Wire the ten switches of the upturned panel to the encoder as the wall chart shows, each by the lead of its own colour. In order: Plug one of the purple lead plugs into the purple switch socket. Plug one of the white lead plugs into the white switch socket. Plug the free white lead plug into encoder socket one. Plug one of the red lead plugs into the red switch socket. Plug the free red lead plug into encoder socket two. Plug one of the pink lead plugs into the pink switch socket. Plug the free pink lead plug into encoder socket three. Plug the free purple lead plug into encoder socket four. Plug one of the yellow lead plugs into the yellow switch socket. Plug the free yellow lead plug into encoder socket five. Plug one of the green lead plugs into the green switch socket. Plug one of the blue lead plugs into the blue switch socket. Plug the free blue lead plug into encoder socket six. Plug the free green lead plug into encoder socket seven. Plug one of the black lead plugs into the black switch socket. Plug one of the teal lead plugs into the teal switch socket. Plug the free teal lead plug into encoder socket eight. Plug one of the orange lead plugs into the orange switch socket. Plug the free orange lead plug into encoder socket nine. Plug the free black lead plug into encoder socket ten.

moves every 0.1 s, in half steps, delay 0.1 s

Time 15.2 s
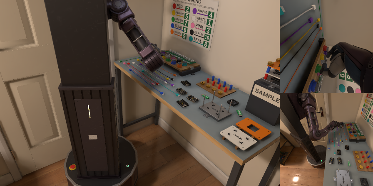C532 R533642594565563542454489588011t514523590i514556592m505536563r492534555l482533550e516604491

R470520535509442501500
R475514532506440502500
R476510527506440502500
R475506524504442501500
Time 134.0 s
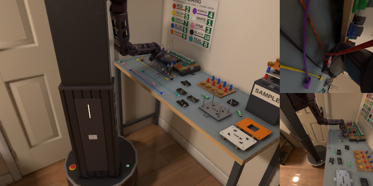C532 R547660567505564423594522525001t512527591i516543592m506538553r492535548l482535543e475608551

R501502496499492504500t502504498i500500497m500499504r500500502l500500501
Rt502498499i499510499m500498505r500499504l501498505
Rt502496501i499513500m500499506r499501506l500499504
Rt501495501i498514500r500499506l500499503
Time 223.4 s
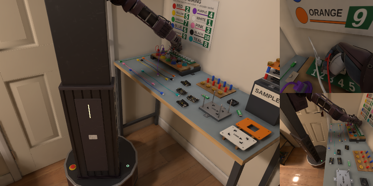C532 R564644639466576555584499554002t515528590i516549591m506537560r492534553l483533548e531581550

Rr500500498l500500498
Rm500500497r500500498l500500498
R497500500497500498500
R493500503491498491500t503518489m500500497r500500498l500500498
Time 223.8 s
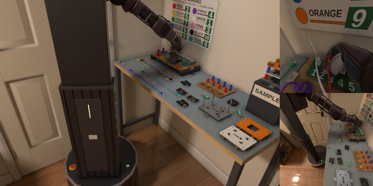C532 R564644639466576555584500554002t514528590i516549591m506537556r492534551l483533546e531581550

R492500504484498484500
R492500504483498483500
R494502501m500501499r499501498l500501499
R494504501496496495500t502519489i502483489
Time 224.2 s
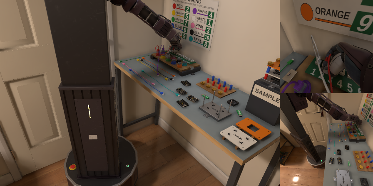C532 R564644640472584547584497555002t515528590i516549591m506537554r492533549l482533544e532580550

R494506501497490498500
R497508500497486498500
R498508499494488498500
R498508499494492498500
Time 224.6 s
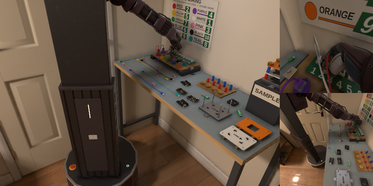C532 R563645640471585544580496560002t515528590i516549591m506538553r491534548l482534543e533578552

R498508499495496497500
R498508499495500497500
hold
hold
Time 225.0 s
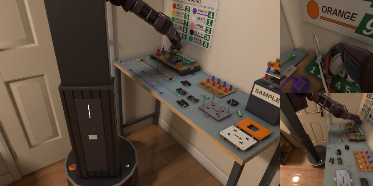C532 R564645640472587540579497562003t515528590i516549591m506538553r491534548l482534543e533577554

hold
R498510499503506502500
R500510497507510505500
R497510498499508502500
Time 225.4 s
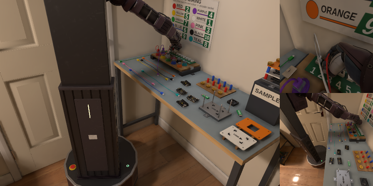C532 R564645640472586542580497560003t515528590i516549591m506538553r491534548l482534543e533578553

R497510500490504497500
R497510500487498494500
R497510500491494496500
R498512499503496502500e503492507
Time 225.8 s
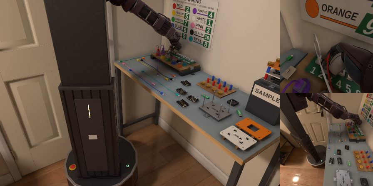C532 R563645640474589539581498559003t516528590i516549591m506538553r491534548l482534543e532579553

R501512496515502510500e501498498
R502512494519510511500e498508489
R499512494513514509500
R498512496503510502500
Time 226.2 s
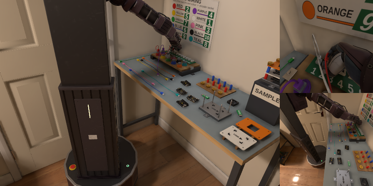C532 R564645640471583548583497556003t516528590i516549591m506538553r491534548l482534543e532578553

R498510499492502497500
hold
hold
hold
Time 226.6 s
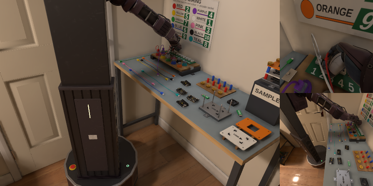C532 R564645640472584547584498554003t516528590i516549591m506538553r491534548l482534543e532580552

R500510497500498500500
R500510497502498501500
R500510497496496499500
R498512499487492494500
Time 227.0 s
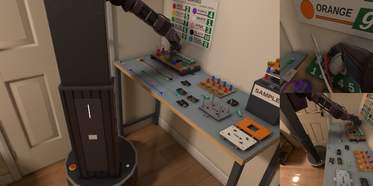C532 R564646640472584547584497555003t516528590i516549591m506538553r491534548l482534543e532579553

R498512499486490492500
R498512499489490495500
R498512496502496504500
R499512494515502510500
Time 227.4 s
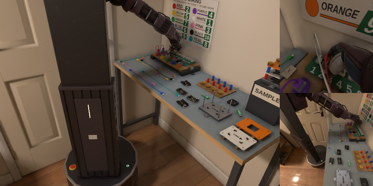C532 R563646640472588540580498560003t517528590i516549591m506538553r491534548l482534543e532577555

R499514494517510510500
R499514494511514508500
R498512496503510502500
R500510497494502498500
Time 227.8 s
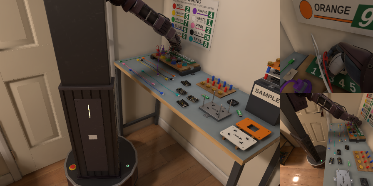C532 R563646640469581550584498554003t517528590i516549591m506538553r491534548l482534543e532579553

R500510497491498496500
hold
R500510497498500499500
Rt499519489r500501499l500501499
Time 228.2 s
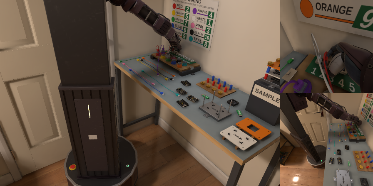C532 R564646640471583548584498555003t517528590i517549591m506538553r491534548l482534543e532579553

hold
R498510496500500500500e502498501
R498510496504500501500
R500512497503498500500
R500512497495496494500
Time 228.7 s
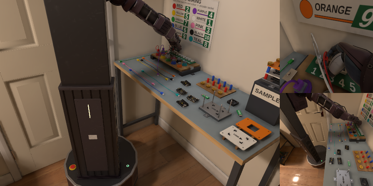C532 R563646640471582550584497555003t517528590i516549591m506538553r491535547l482535543e532579553

R498512499488494489500
R498512499487492491500
R497512498496492499500
R498514496509496509500
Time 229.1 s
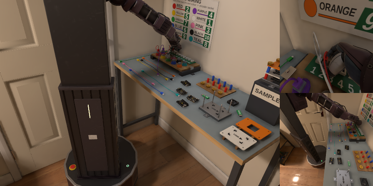C532 R564646640473586544581496558003t517528590i516549591m506538553r491535547l482535543e532578554

R499512494516506512500
R500510493516514509500
R499510494508512506500
R498510496498504499500
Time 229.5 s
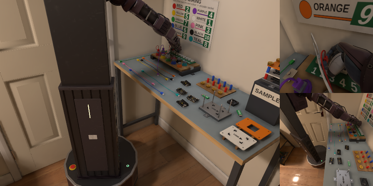C532 R563647640469579553584496554003t517528590i517549591m506538553r491535547l482535543e531579554

R500510497492500494500
Rt498518489r500501500
Re501500498
hold
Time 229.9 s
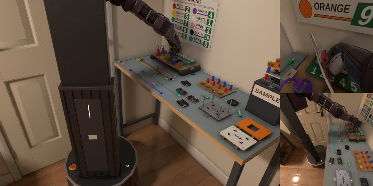C532 R563647640471581552584496554003t516528590i517549591m506538553r492536547l482535543e532579554

hold
hold
R497504498t500519489i503481487
R497502500t500517491i502483489
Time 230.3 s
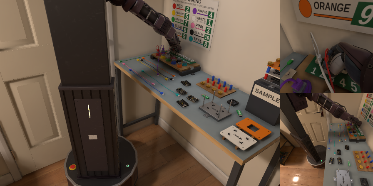C532 R564647640472581551584495554001t515529589i516549591m506538553r492536547l482535543e532578554

R497500500t500506498i501493497
Rt500499500i500501500
Rt500497500i500503500
hold
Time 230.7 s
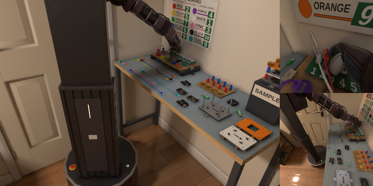C532 R564647640471581551584496554003t516527589i516549591m506538553r492536547l482535543e532579553

Ri500501500
hold
hold
R496496499502500501500
R495492497505500506500e505494496
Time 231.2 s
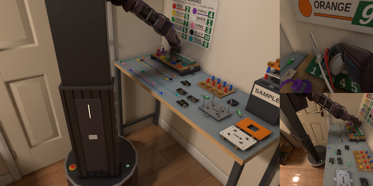C532 R564647640471581551584496554006t515526589i516551591m506538553r492536547l482535543e532579553

R499486494507500510500t499501500e507492493
R499484492510500514500e502502487
R499484492511500513500e495514482
R497488493509500509500
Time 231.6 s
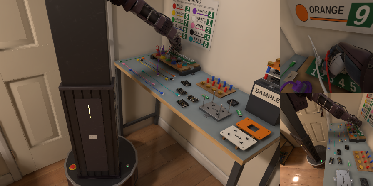C532 R564645639465576555584500554005t515526589i516551591m506538553r492536547l482535543e533578552

Rt501500500
hold
Rt500504501i499496500m500499509r500498509l501498508
hold
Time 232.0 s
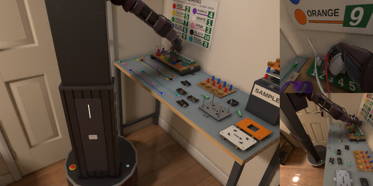C532 R564644639464573557584500554005t515526589i516551591m506537553r492536547l482535543e532580550

Rt499500501i499500500
Rt501508496i502492495m500500502r500500501l500500501
Rt503518489i504484488m500500498r500500497l500500498
Rt504524483i505478483r500500497
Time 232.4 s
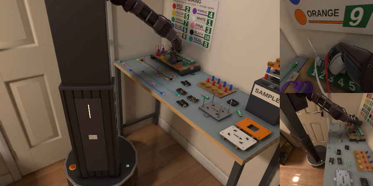C532 R564644639464573557584500554002t515528590i516550591m506536562r492534555l482533550e532580550

Rm500500497l501500498
Rt503525483m500500497r500500498l501500498
Rr500500498
Rt503524482i505478483m500500497r500500498l500500498
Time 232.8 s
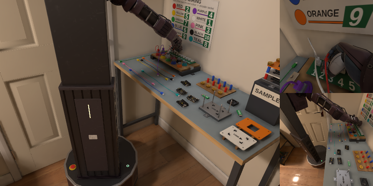C532 R564644639464573557584500554002t516529591i515550591m506536558r492534552l483533547e532580550

Rr500500498l500500498
hold
Rm500500498r500500498l500501498
R496498502e491512499
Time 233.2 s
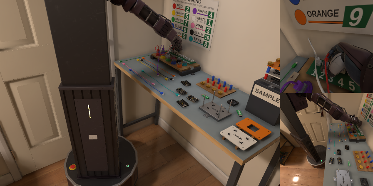C532 R564644639464573557584500554002t516529591i515550591m506536556r492534550l483533545e532580550

Re484520498
Rm500501498r500501499l500501499e480526498
Re477526498
Re474526502
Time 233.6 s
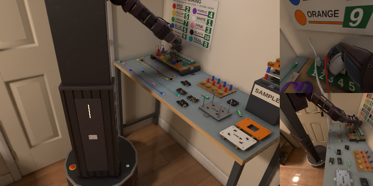C532 R564644639463573557584500554002t516529591i515550591m506537553r492534548l482534544e530583550

Re472526505
Rr499501499l500501499
Re487512505
hold
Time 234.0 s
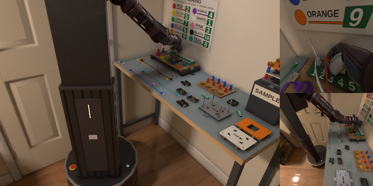C532 R564644639463573557584500554002t516529591i515550591m506537553r492535548l482535543e525587550

R496500499
hold
hold
R494498501494494491500
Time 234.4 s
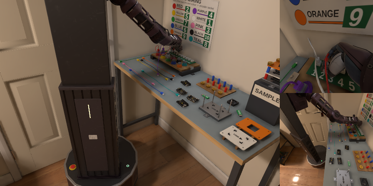C532 R564644639464573557584500554002t516529591i515550591m506537553r491535547l482535542e525588550

R493496503491490481500
R495496504491490481500
R496496502494494488500
hold
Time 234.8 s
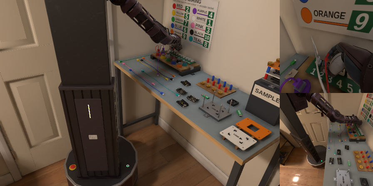C532 R564644639468580551581495558002t516529591i515550591m506537553r491535547l482535542e526587549

hold
hold
R496498499501500498500
R496498499502498497500
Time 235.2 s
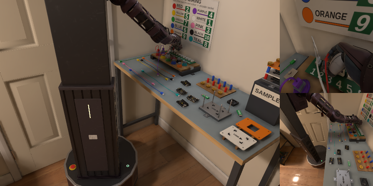C532 R564644639469580551581494559002t516529591i515550591m506537553r491535547l482535542e526587549

R498500499t502524481r500501500
R498504499
R497504500
R496506499500496500500
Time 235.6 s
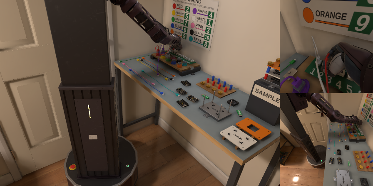C532 R564644639469580551580492560002t516529591i515550591m506537553r491536547l482535542e526587549

R497508500498492499500
R497508500497488498500
R497508500495486497500
R496510502494488498500
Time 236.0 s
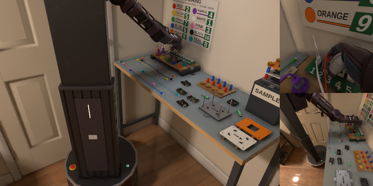C532 R564644639467581549576492564002t516529591i515550591m506537553r491536547l482535542e526587551

R496510502494496498500
R496510502495500497500
R497510500497502498500
hold
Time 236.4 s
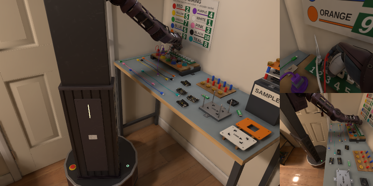C532 R564644639468583546574492566002t516529590i515550591m506537553r491536547l482535542e526586553

hold
hold
R497504500
R496500499500500500500
R497498500
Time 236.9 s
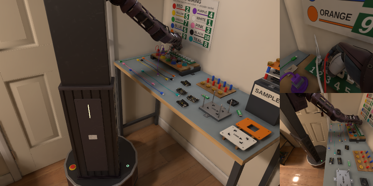C532 R564644639468583546575492566002t516529590i515550591m506537553r491536547l482535542e526586552

R497496500
R497494500
hold
hold
